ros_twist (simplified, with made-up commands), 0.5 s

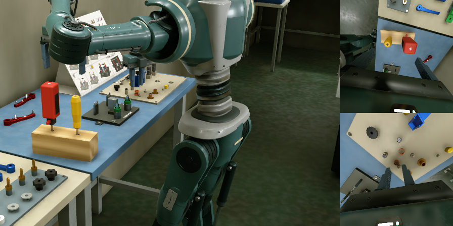R 415 -192 55, 0 1 -100, -36 -93 -1, 30. L 311 330 274, 0 0 -100, 98 18 0, 110. Base. Camera -678 1374 734, 47 -79 -39, -85 -53 4

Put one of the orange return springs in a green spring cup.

right_twist: {linear: {x: 0.001, y: -0.004, z: -0.038}, angular: {x: -0.01, y: 0.00, z: 0.02}}
right_gripper: {position: 0.030}
left_twist: {linear: {x: 0.000, y: 0.000, z: 0.000}, angular: {x: 0.00, y: 0.00, z: 0.00}}
left_gripper: {position: 0.110}
cmd_vel: {linear: {x: 0.000, y: 0.000}, angular: {z: 0.000}}
